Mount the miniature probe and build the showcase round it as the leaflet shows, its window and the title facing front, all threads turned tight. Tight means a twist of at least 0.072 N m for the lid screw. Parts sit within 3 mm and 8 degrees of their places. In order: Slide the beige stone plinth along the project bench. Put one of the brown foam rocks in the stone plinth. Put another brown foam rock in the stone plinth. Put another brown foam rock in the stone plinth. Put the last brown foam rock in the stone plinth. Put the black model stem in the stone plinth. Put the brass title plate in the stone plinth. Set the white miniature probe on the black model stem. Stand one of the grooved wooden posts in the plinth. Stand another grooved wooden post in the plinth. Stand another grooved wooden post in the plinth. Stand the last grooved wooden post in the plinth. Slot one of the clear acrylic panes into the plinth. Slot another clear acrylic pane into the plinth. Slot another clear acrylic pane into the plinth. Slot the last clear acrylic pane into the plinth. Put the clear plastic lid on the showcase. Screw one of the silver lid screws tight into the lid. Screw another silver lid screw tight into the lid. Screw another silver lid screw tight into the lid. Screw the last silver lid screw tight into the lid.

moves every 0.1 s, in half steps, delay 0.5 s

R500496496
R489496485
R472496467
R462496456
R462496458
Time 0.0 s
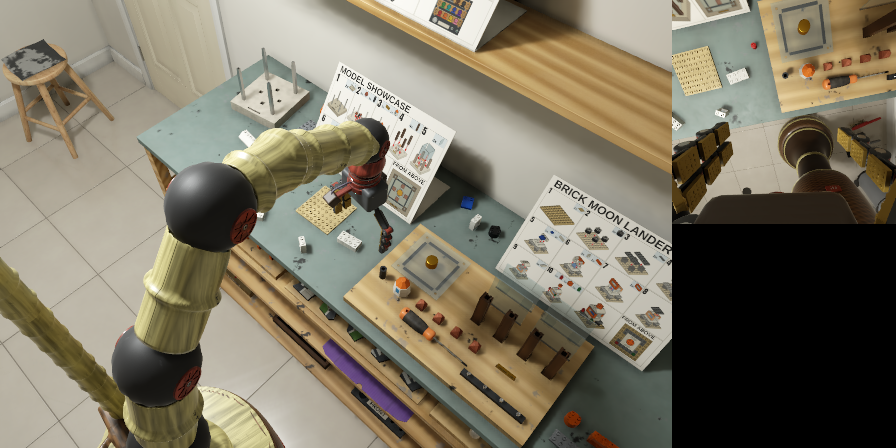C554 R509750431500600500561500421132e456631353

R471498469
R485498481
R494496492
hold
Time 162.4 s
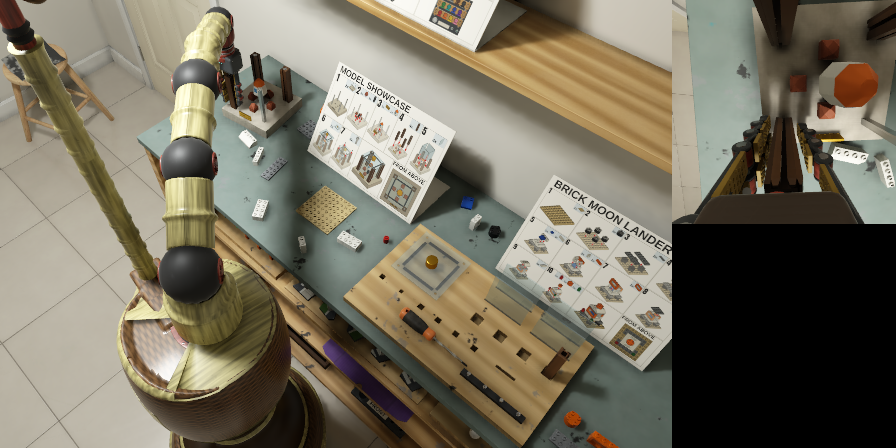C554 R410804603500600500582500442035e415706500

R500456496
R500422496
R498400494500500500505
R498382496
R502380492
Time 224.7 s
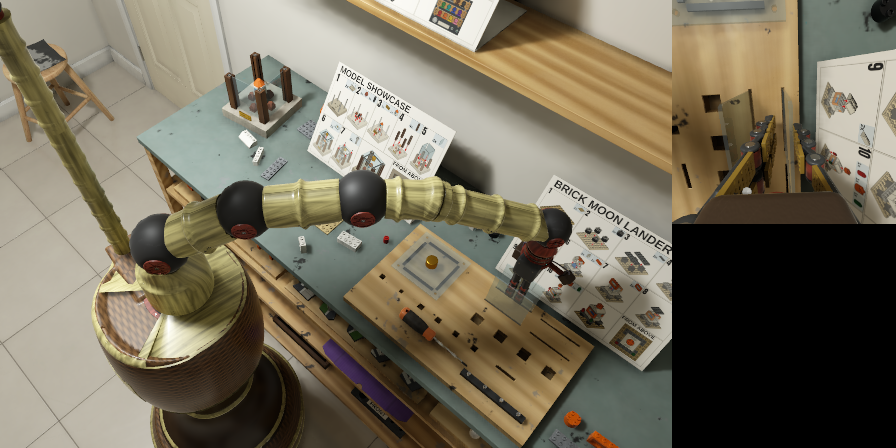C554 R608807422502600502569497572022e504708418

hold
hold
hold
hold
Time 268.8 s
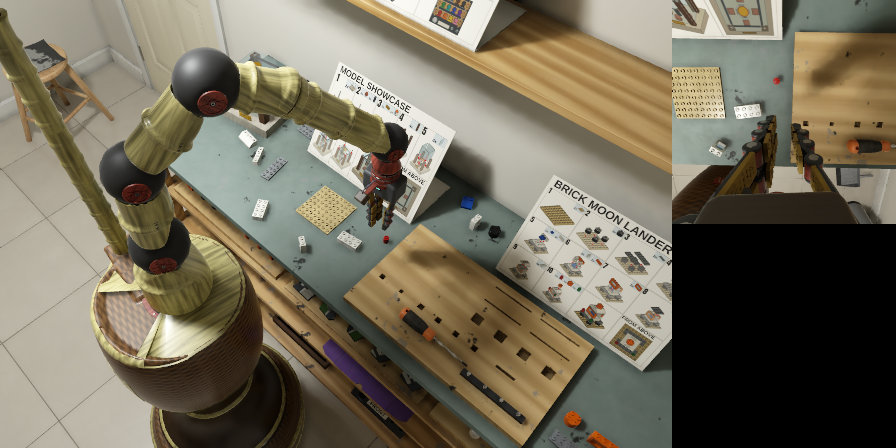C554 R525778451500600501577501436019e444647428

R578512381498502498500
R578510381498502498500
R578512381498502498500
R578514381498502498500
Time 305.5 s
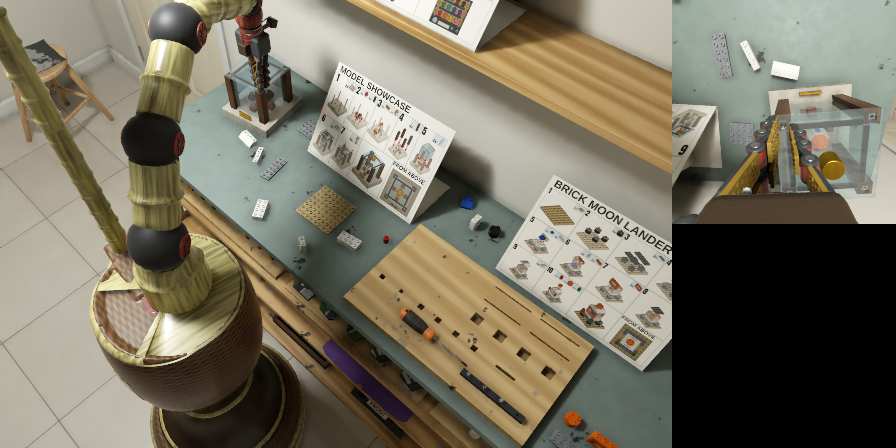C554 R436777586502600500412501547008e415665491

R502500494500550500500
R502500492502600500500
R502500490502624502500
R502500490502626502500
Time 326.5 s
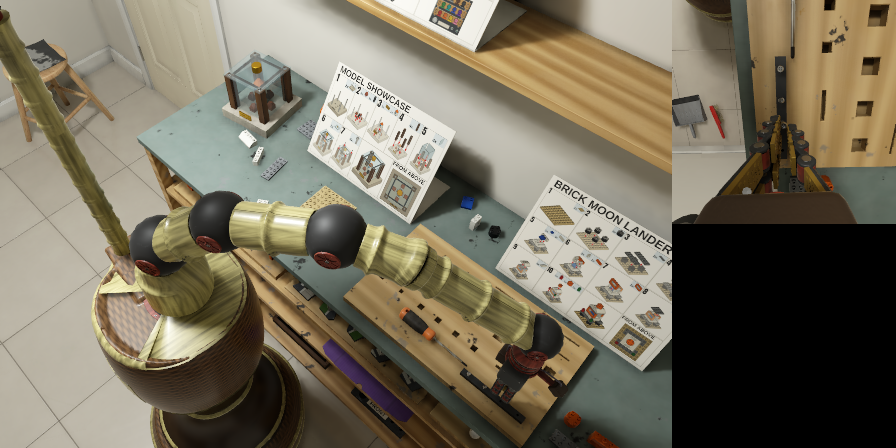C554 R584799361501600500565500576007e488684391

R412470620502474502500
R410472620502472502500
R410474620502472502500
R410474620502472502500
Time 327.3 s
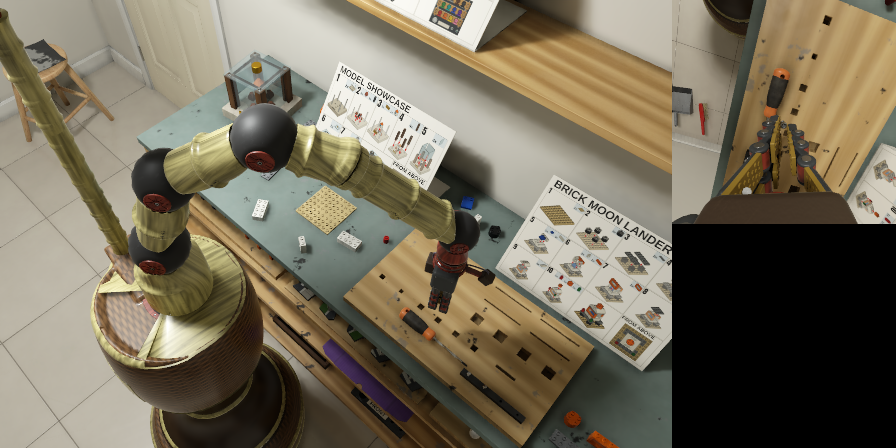C554 R549784410502600499534500594007e458655415

R412478620502468502500
R410478622502468502500
R410480622504468502500
R412480622504468502500
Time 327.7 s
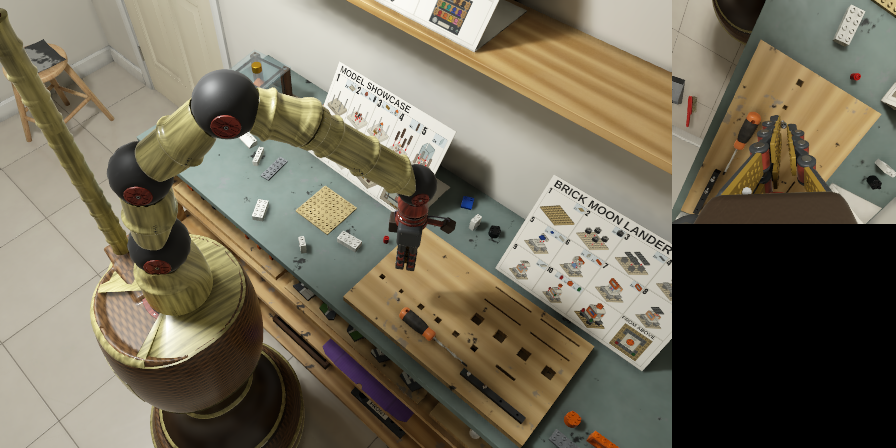C554 R531780435501600498514502599007e444648424

R412480622502468502500
R412480620502468502500
R414480620502468502500
R414480620504468502500
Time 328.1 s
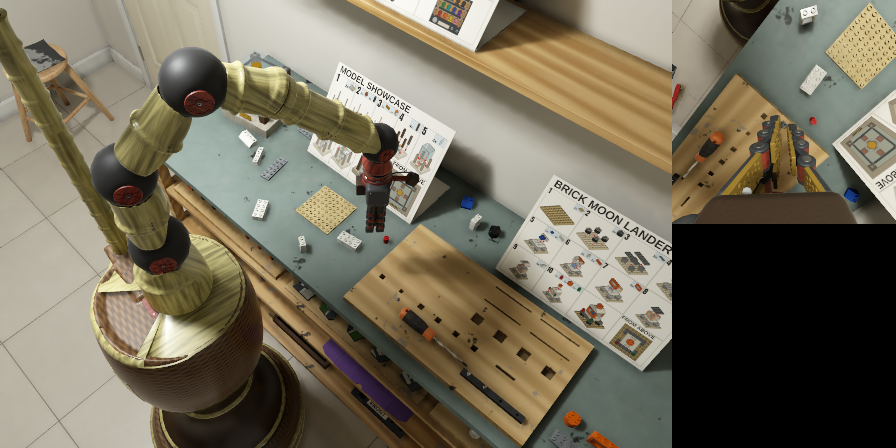C554 R513776460502600498491502600007e432644430

R412482622504470502500
R412482622502470502500
R412482620502468504500
R414482620502468504500
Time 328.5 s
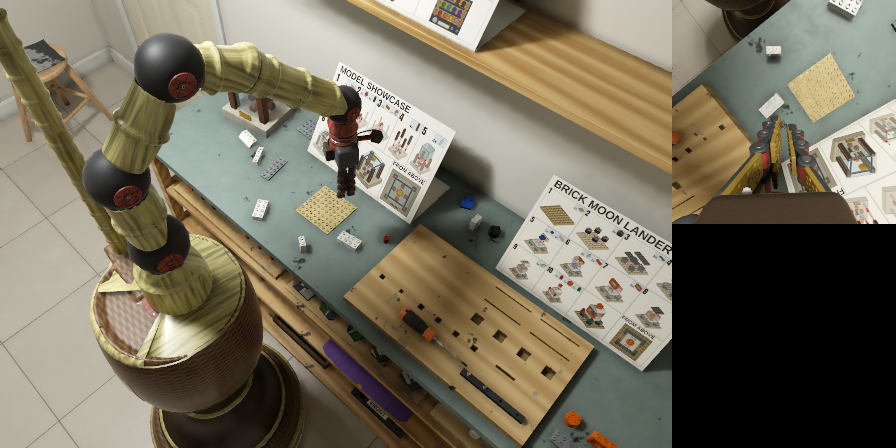C554 R495772485502600498469502595007e424642436

R414484620504470502500
R412484622504470502500
R412484622502470502500
R412484620502470502500
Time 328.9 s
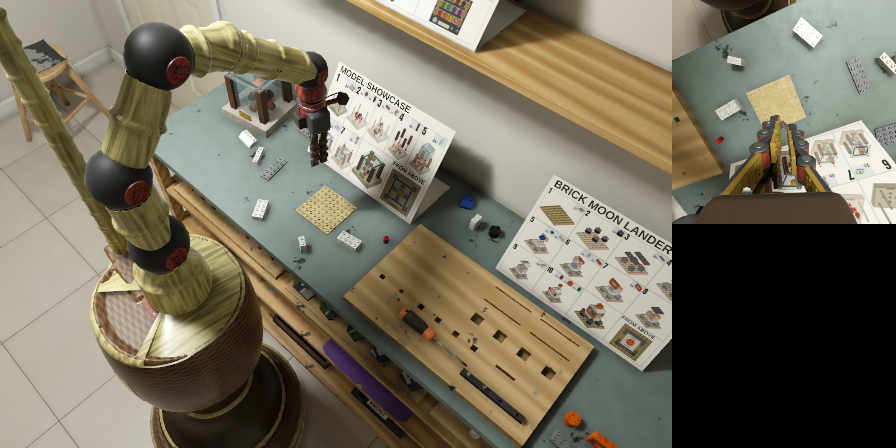C554 R477769511502600498449503586007e420642444

R412486622502472502500
R412488620504472502500
R412488620504474502500
R412488620502474502500
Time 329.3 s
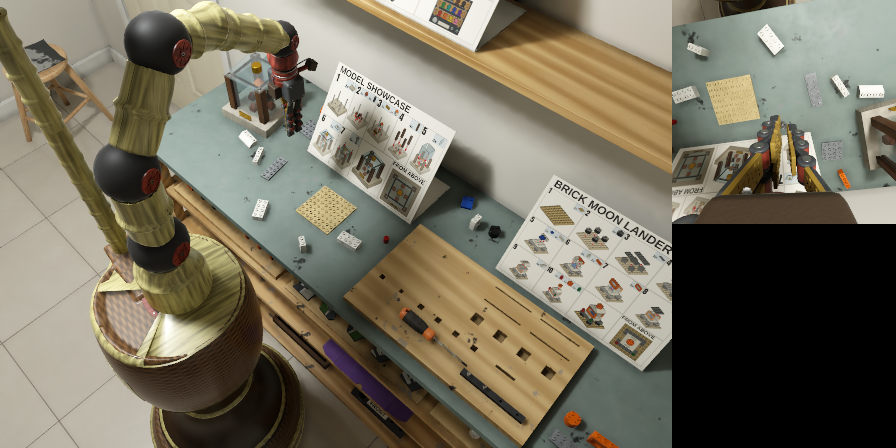C554 R459766536502600499431502573007e417645456

R412490622502474500500
R412494622502476500500
R412500620504476500500
R417508614504478502500
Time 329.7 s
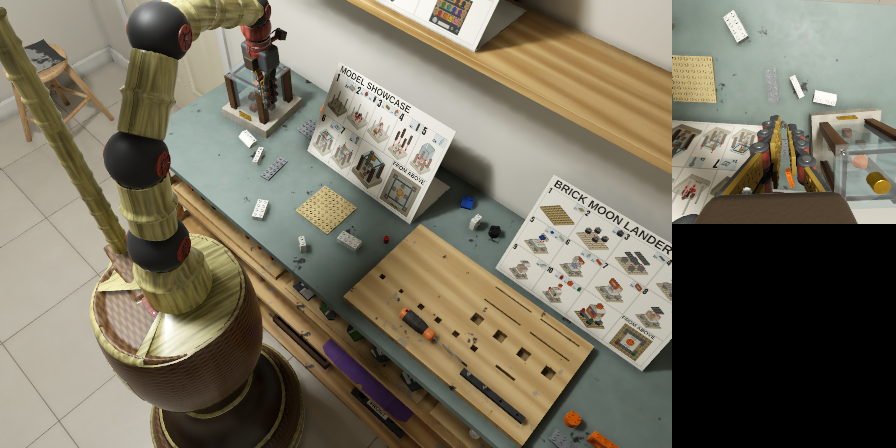C554 R441764561502600499418502557007e413651471

R432522591504482502500
R453534564502486502500
R477530531
R494520510
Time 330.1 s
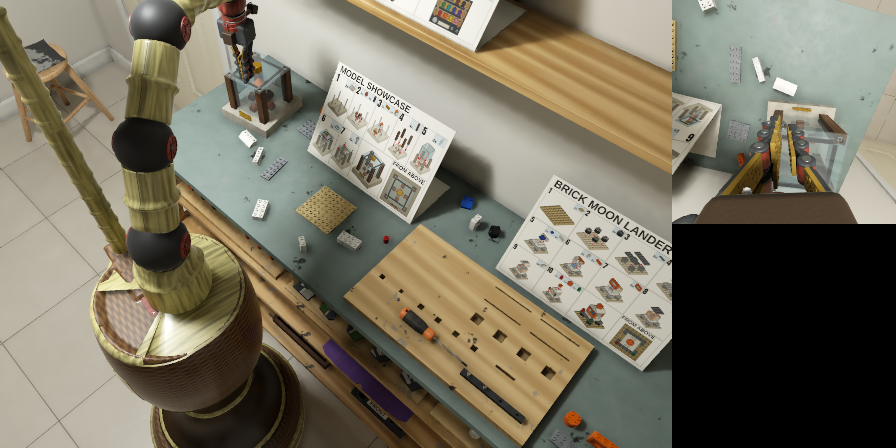C554 R423763587502600499409502542007e408662489

R500506498504500500500
hold
hold
hold
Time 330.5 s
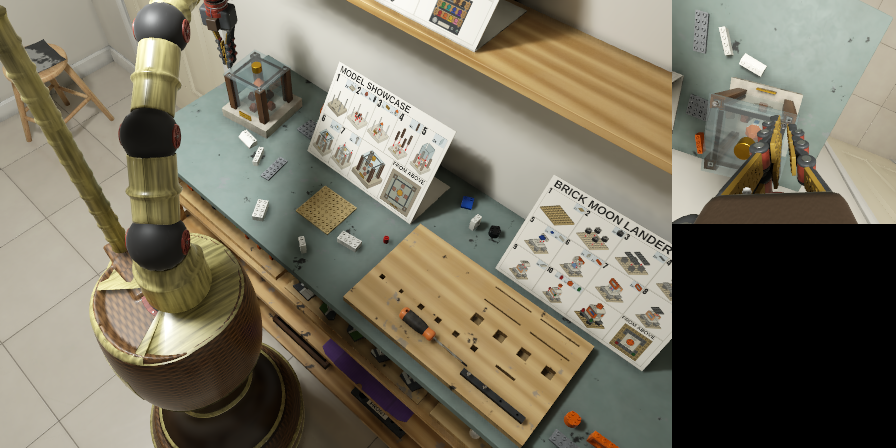C554 R410768604501600499405501530007e404674502

hold
hold
R502496494
R504496492
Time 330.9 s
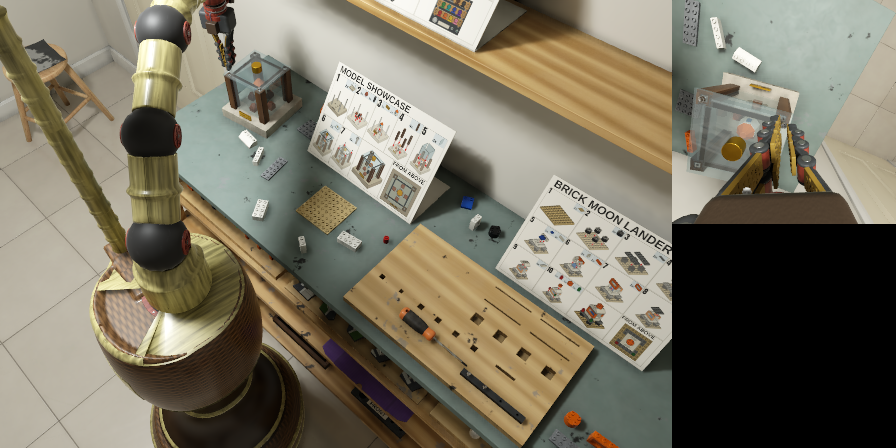C554 R410770605501600501405501530007e404673501

hold
hold
hold
R498504500498496500500
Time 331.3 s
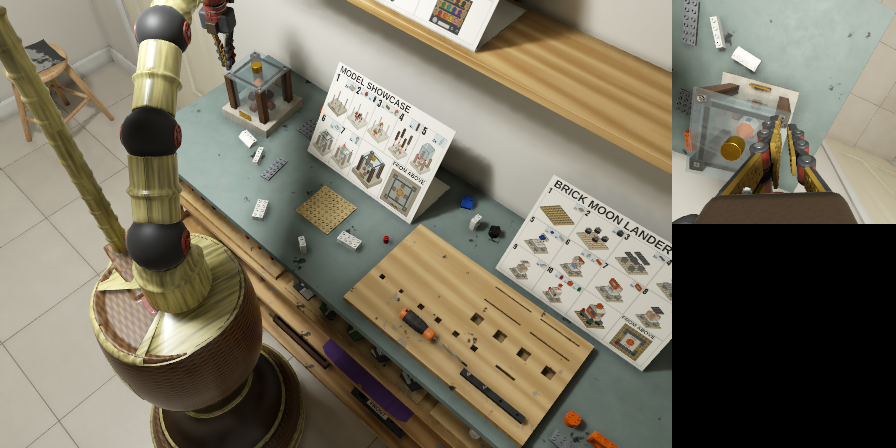C554 R410771605501600501405501530007e404674501

R498510500498494502500
R498514500
R500510498
R500506496
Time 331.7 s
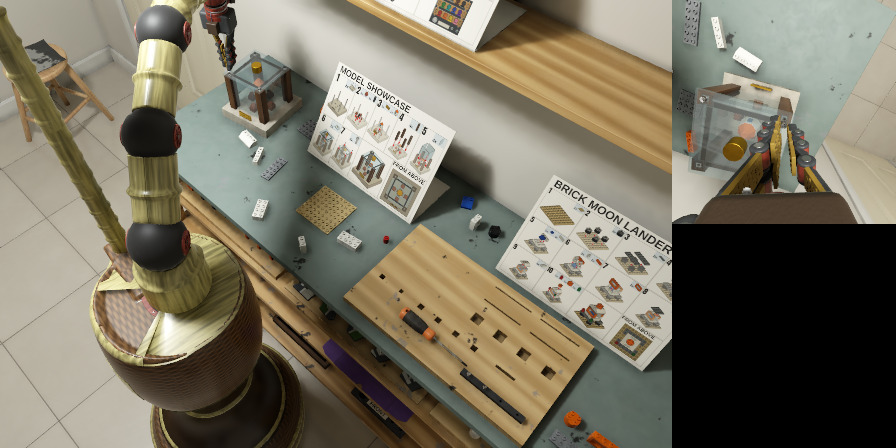C554 R411771604501600501405501530007e404673501

hold
hold
hold
R498500496
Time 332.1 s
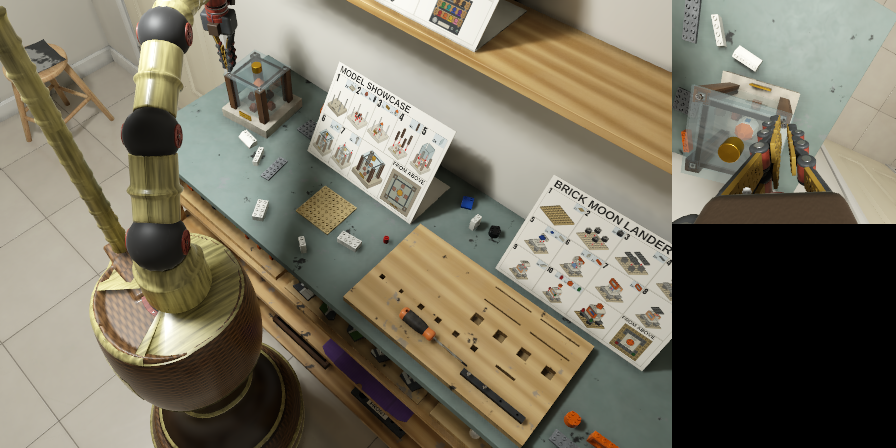C554 R410773605500600500404500528007e404676503

R498506496
hold
R500500496
hold
hold
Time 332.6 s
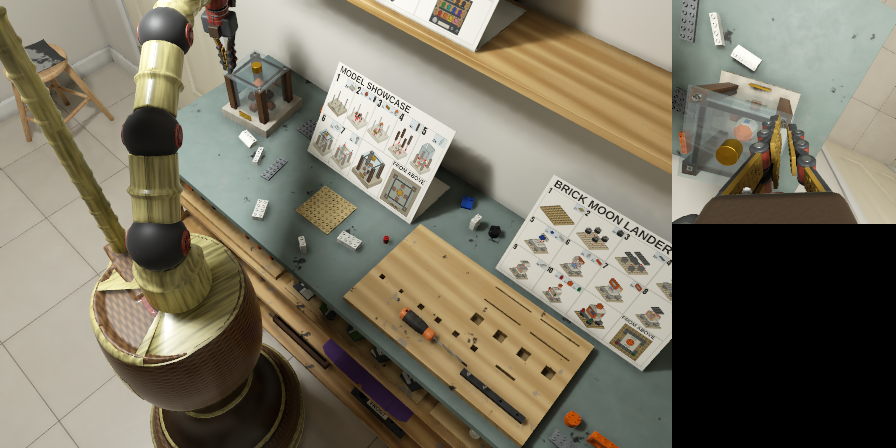C554 R411774605500600500404500528007e404676503

hold
R502500496
R502504496
hold
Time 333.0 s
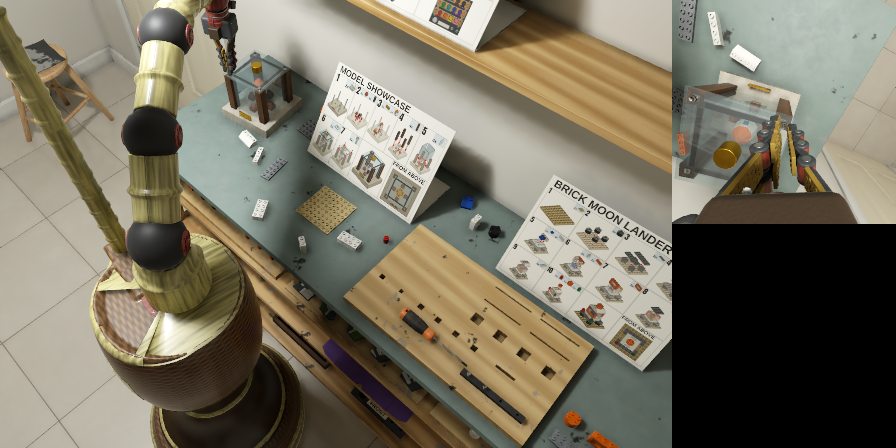C554 R410776605500600500404500528007e404676503

R500498496
hold
hold
R502498494500550500500
R504500494500600500500
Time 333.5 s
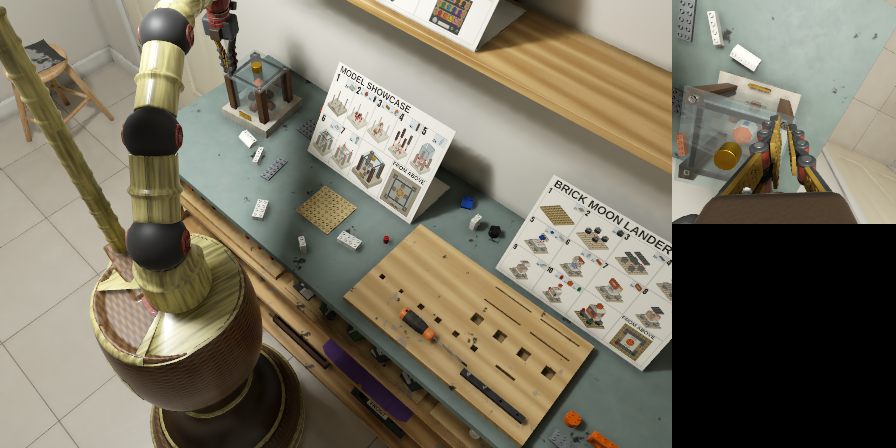C554 R411776605500600500404500528007e404676503

R504500492500624500500
R502500492500624500500
R500500492500624500500
R500500492500624500500
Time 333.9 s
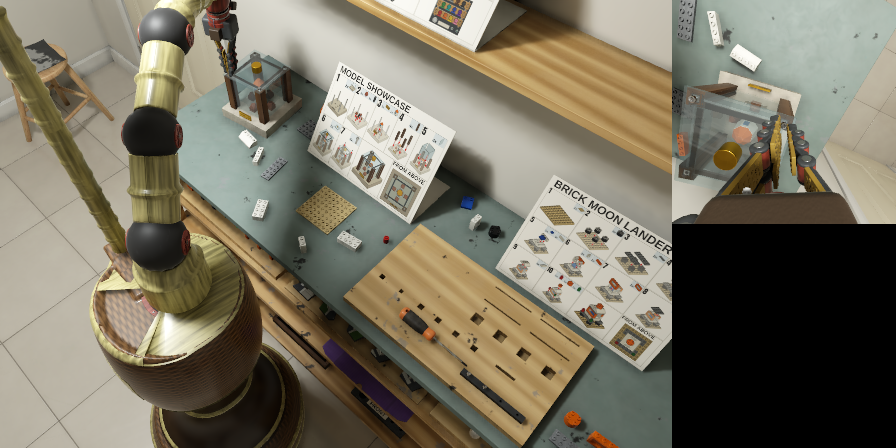C554 R411776605500600500408500539007e404676503

R498500492500626500500
R496500494500626500500
R494500494500626500500
R494500496500624500500
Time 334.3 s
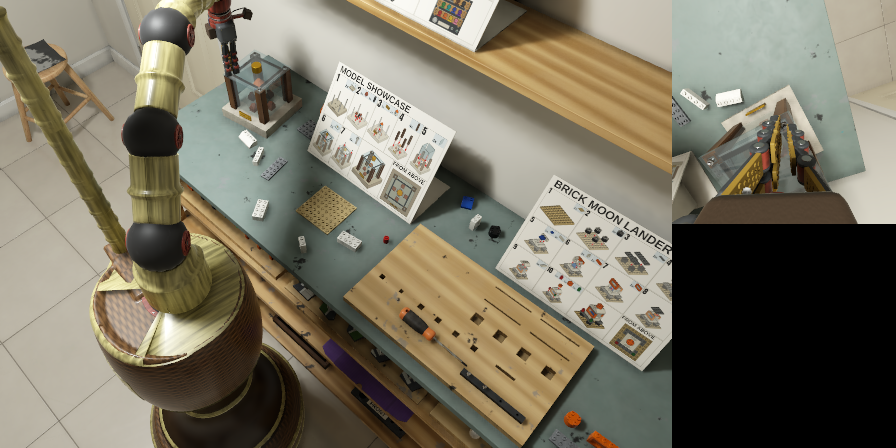C554 R412776603500600500472500596007e405675502

R492500498500624500500
R492500500500626500500
R492500502502626500500
R494500504502626500500
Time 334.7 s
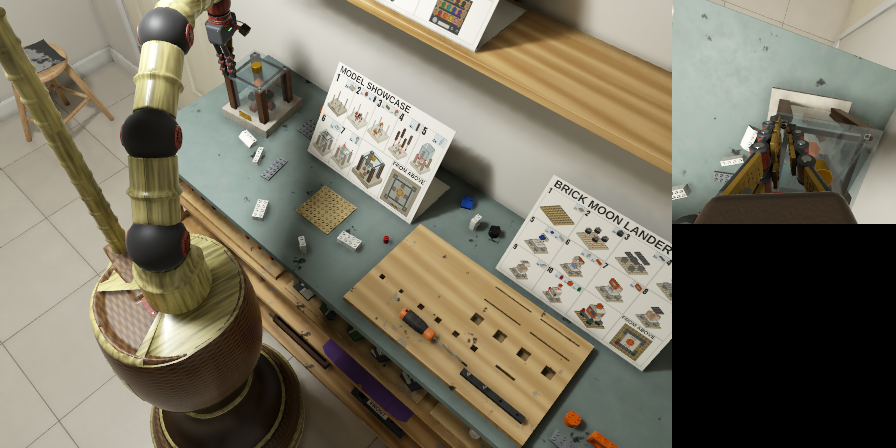C554 R412776602500600500558500581007e405674501

R494500504502626500500
R496500506504624500500
R498500508504624500500
R498500508502626500500
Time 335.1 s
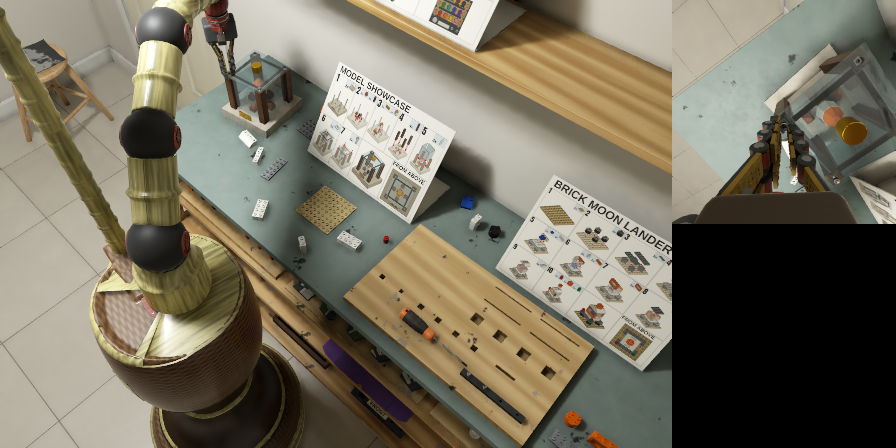C554 R410776601500600499600500505007e404674501

R500500508502626500500
R502500508502624498500
R504500506502624498500
R506500506502624498500
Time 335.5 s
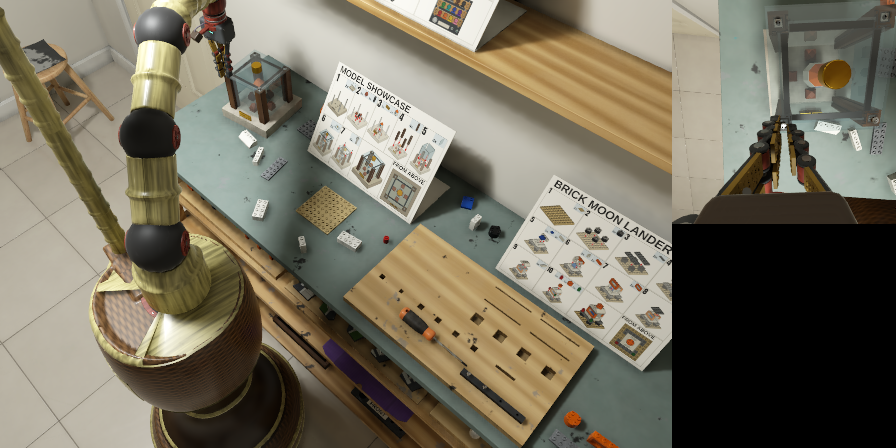C554 R409777602500600499566499425007e403675502

R508496504502626498500
R508494502502618498500
R506492500502576498500
hold
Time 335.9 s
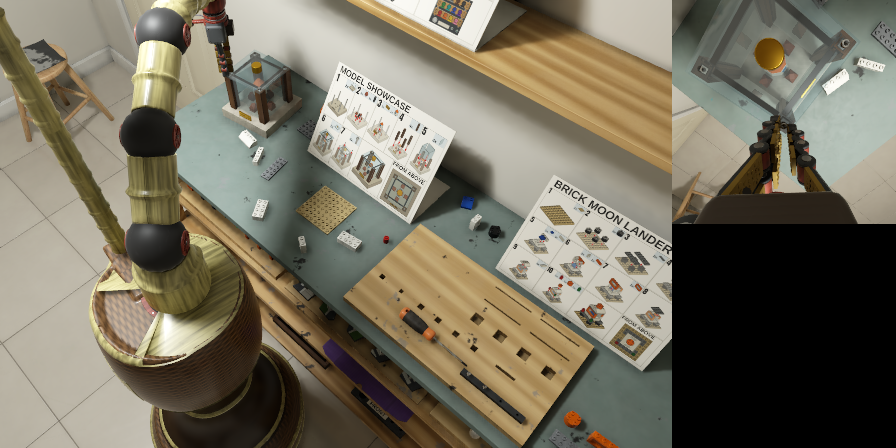C554 R408777603500600499483499402007e403676503

hold
hold
R502492496502500498510
R502492496500500498507
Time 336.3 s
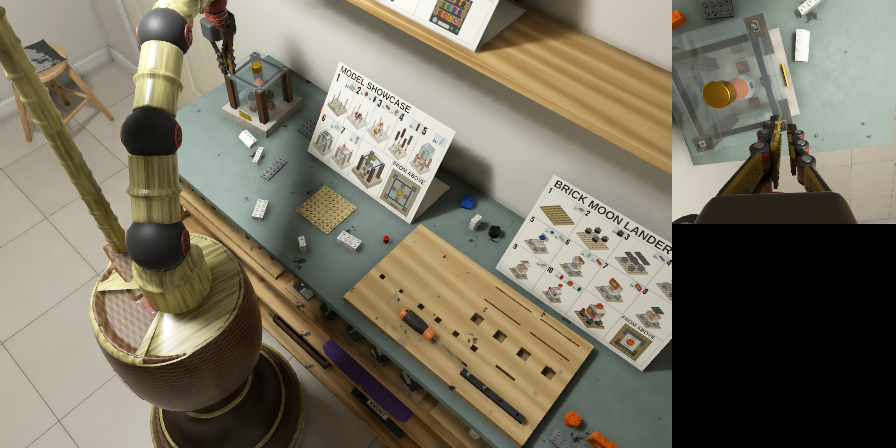C554 R409777605499600499419499441007e404676503

hold
hold
hold
hold
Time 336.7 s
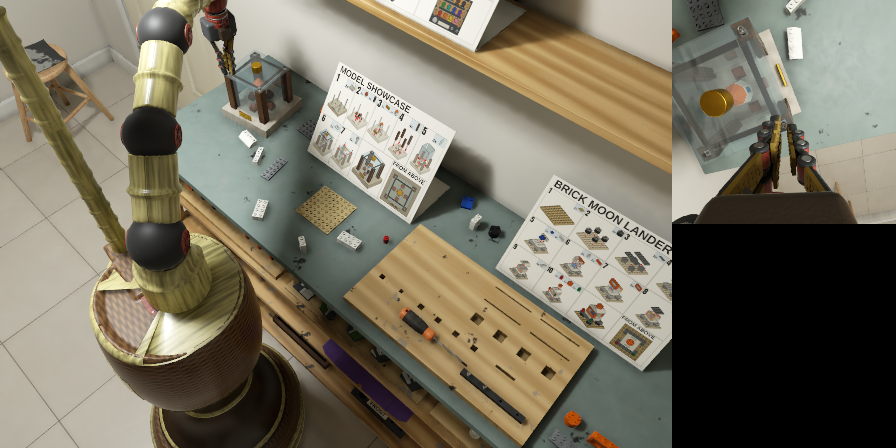C554 R409777605500600500418500443007e404676503

R502494496
hold
R498496498500472500500
R496494496502424500500
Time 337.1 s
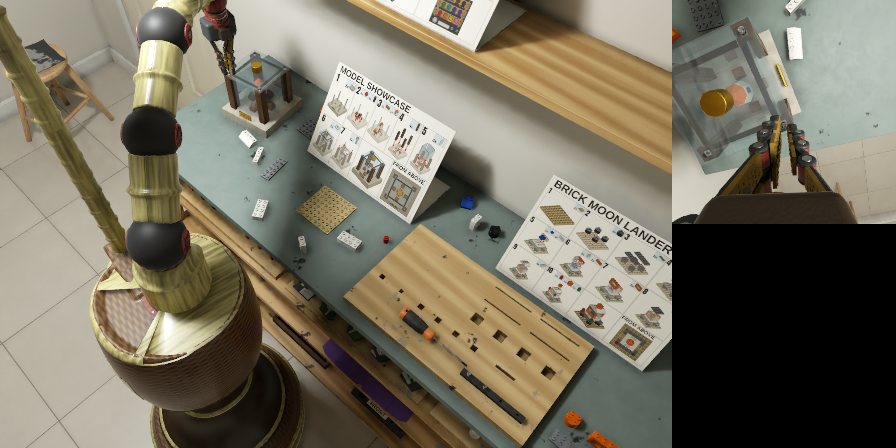C554 R409777605500600500418500443012e404676503

R494494492502390500500
R497494488500378500500
R499494488500376500500
R500496490500374500500
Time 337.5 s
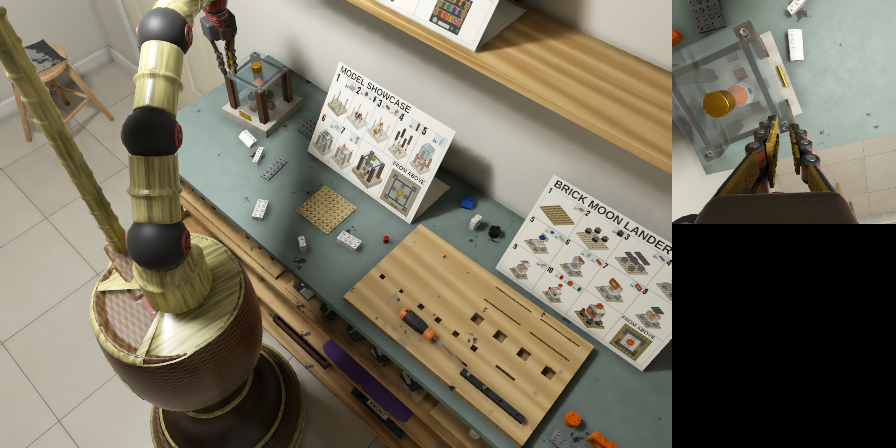C554 R409776605500600500422500437014e404676503

R502496490500374500500
R502496490500376500500
R502496492500376500500
R504498492500376500500
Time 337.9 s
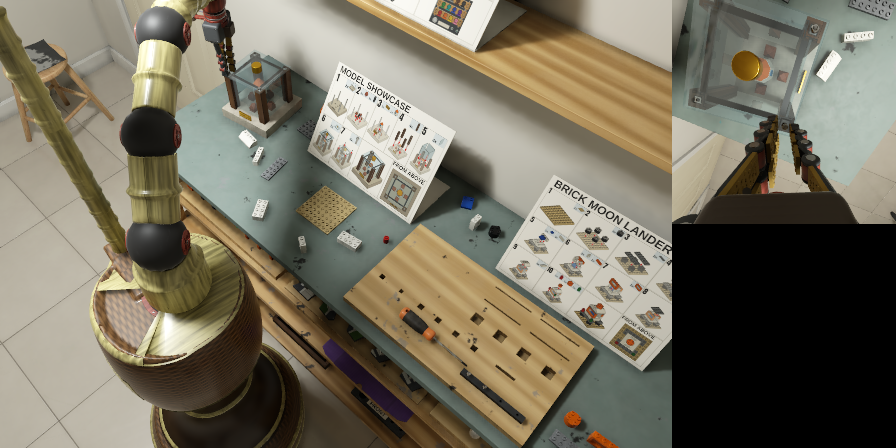C554 R409776603500600500494500400014e403674502

R506496492500376500500
R508496494500376500500
R506496496500376500500
R506496498500376500500
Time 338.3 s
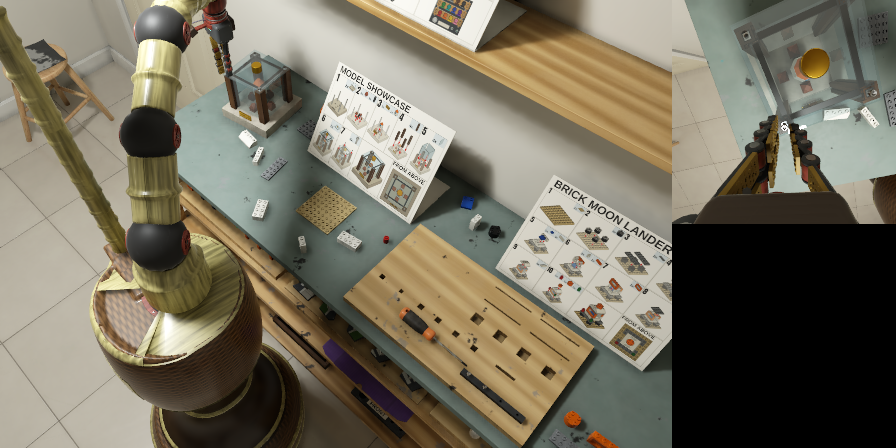C554 R409776602500600500575500433014e404673501

R504496500502374500500
R504496500502374500500
R504496502500376498500
R504496502500376498500
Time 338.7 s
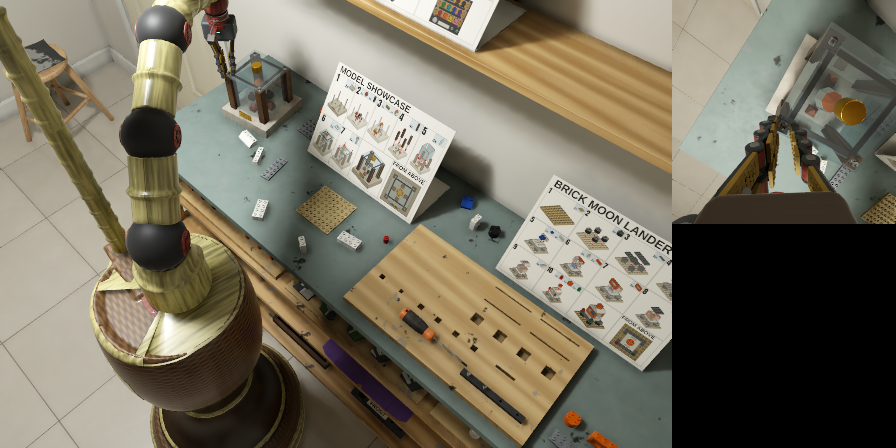C554 R411776602500600500599500516014e404673501

R500496504500376500500
R500494504502376500500
R498494504502376500500
R496496502502374500500
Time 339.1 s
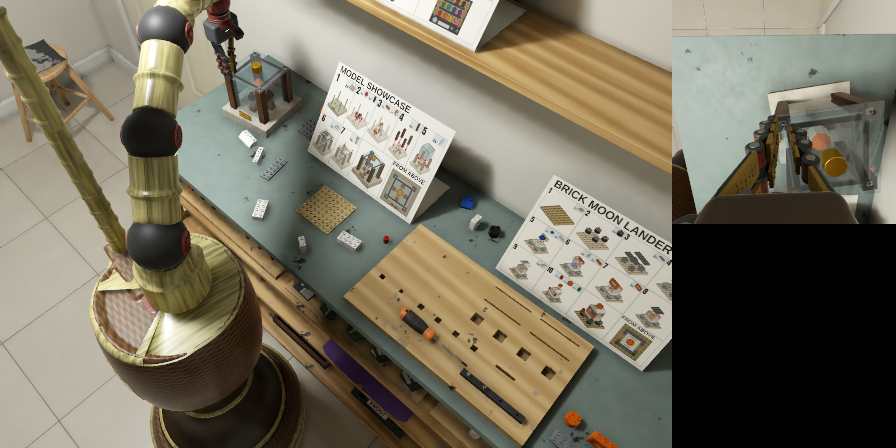C554 R412776602500600500548500588015e405674501

R494498502500374500485
R494500502500376500500
R496498500500404500500
R498496498502450500500
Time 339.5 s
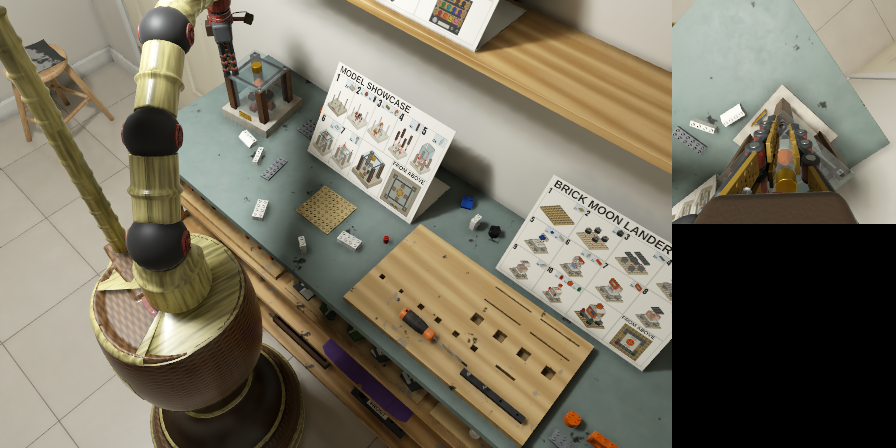C554 R412776604500600500462500592014e405675502

hold
hold
Re501526512
hold
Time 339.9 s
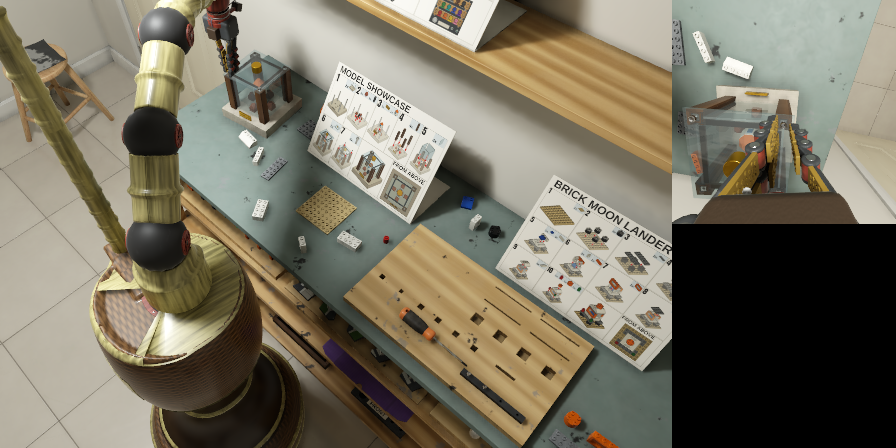C554 R411776605500600500406500534014e404676503

hold
hold
hold
hold
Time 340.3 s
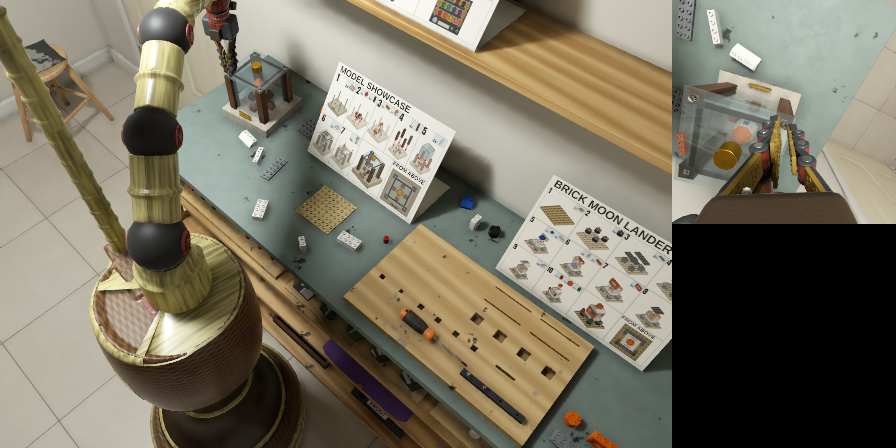C554 R411776605500600500404500528008e404676503

R498494494
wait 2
R502496492498550500500
R504496492498600500500
R504496490500622500500
R502496490500624500500
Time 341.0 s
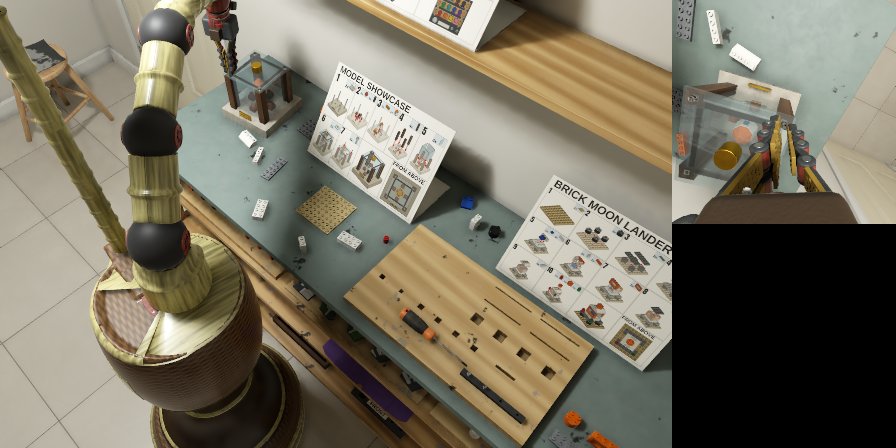C554 R411776605500600501404500528007e404676503

R500496490500624500500
R498496490500626502500
R496496490500626502500
R494496492500626502500
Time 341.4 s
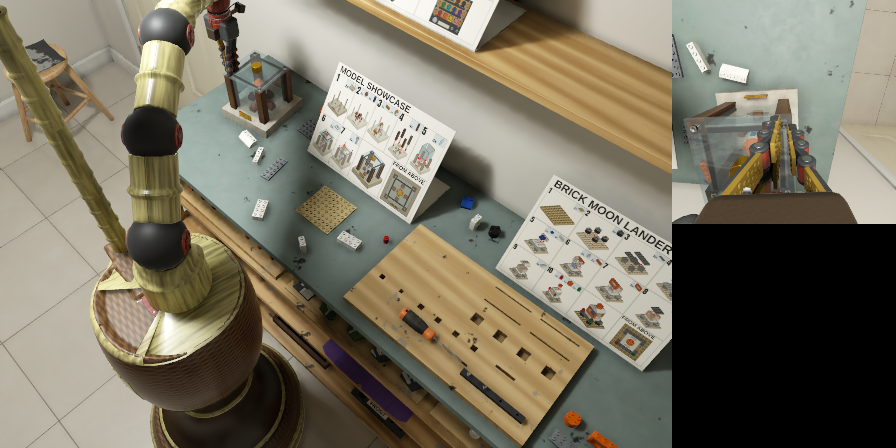C554 R412776604500600500434500575007e405676502

R492496494500624500500
R492496496500624502500
R492496498500624502500
R492496500500626502500
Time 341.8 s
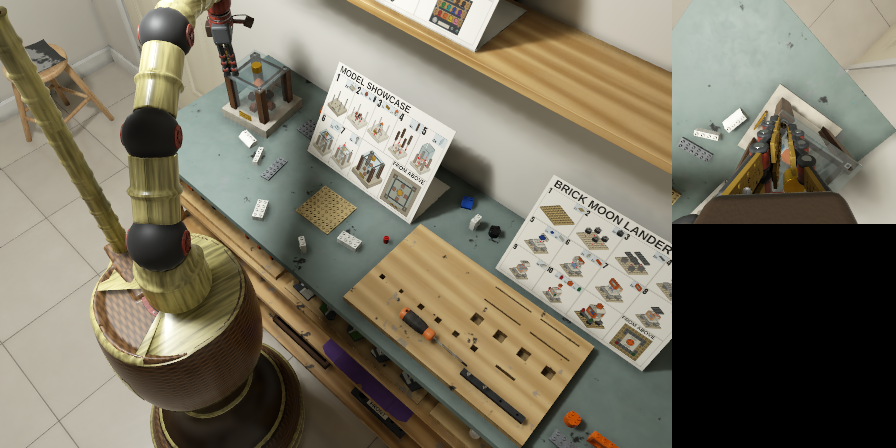C554 R412776602500600501517499598007e405674501

R492496502502626500500
R492496502502624500500
R494496504502624500500
R496496506502626500500
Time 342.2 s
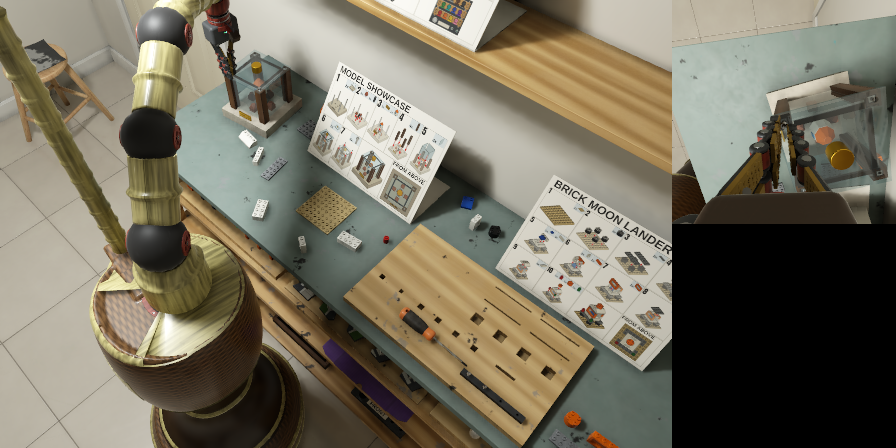C554 R411777601500600500588500548007e404674501

R496496506504626500500
R498496508504624500500
R500496508502624500500
R502496508502626498500
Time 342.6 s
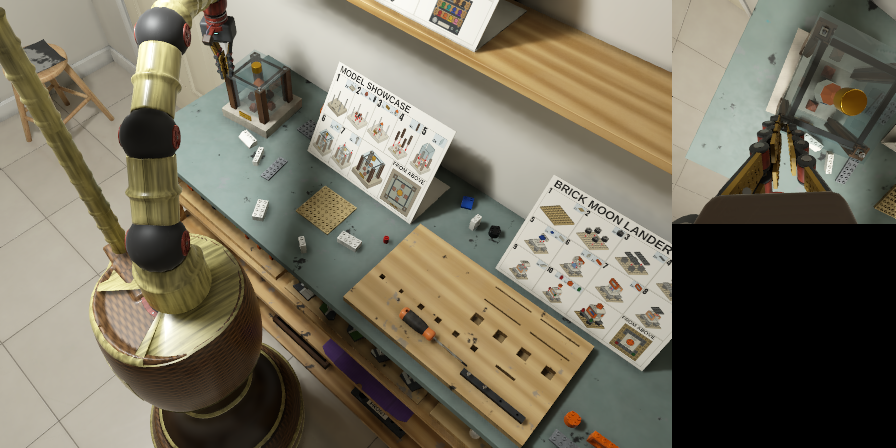C554 R409777601500600499592499462007e404674501

R504496506502626498500
R506496504502624498500
R508496504502624498500
R508496502500616498510
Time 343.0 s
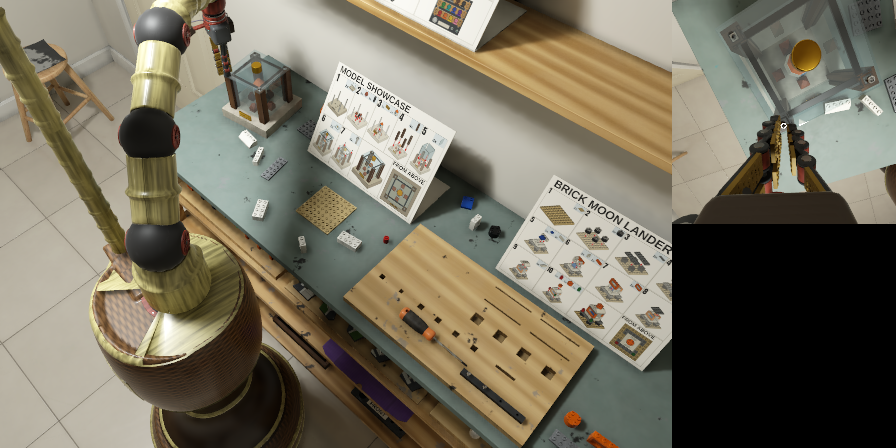C554 R408777602499600499527499404007e403675502

R506496498500576498507
R504496496502530498500
hold
hold
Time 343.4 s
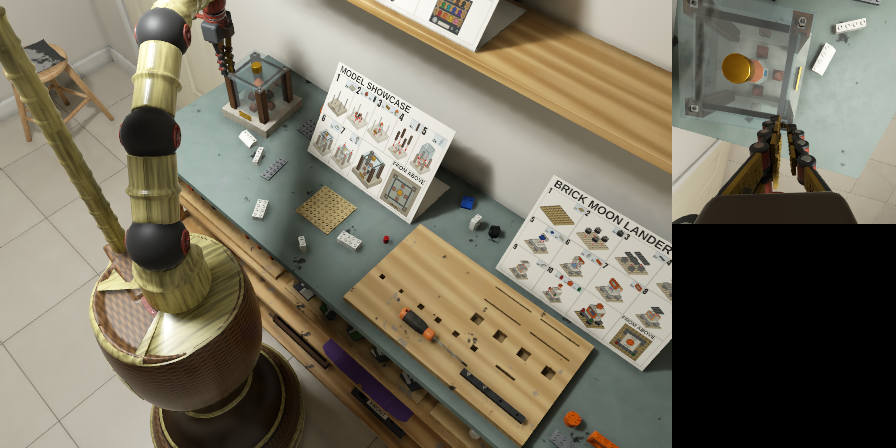C554 R408777604500600500442499419007e403676503

hold
hold
R500498498500500500500
hold
